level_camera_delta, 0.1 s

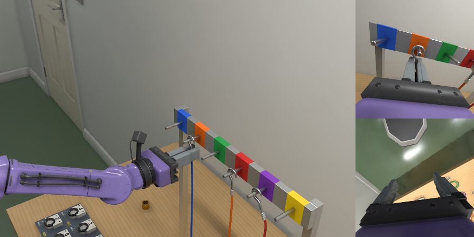R -285 907 282, 0 100 0, -18 0 98, 94. L 32 607 817, 83 0 56, 56 -6 -83, 9. Base. Camera 1149, 0 53 85, 100 1 0

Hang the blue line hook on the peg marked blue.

R500500500 L500500500500500500491 B500500500
